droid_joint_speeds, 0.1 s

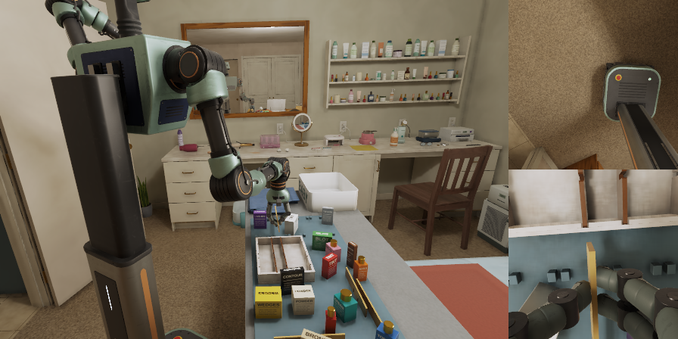R joints -8 15 97 15 -89 -118, 372 -317 94, 0 0 -100, -50 87 0, 0, tips 0 -7 144, 12 7 146, -12 7 146. L joints -4 145 128 -43 56 -65, 374 323 542, 0 0 -100, 0 -100 0, 126, tips 0 75 145, 12 -74 147, -12 -74 147. Torso joints 922. Base. Camera -533 -736 633, 83 48 -30, 49 -87 -3

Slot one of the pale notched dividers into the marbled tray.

[-0.37, 0.24, 0.49, 0.22, -0.13, 1.08, 1.00, 0.000, 0.000, 0.000, 0.000, 0.000, 0.000, 0.000, 0.000, 0.000, 0.00, -0.01, 0.00, -0.01, 0.00, 0.00, 0.00, 0.000, 0.000, 0.000, 0.000, 0.000, 0.000, 0.000, 0.000, 0.000, 0.000, 0.000, 0.000, 0.00]
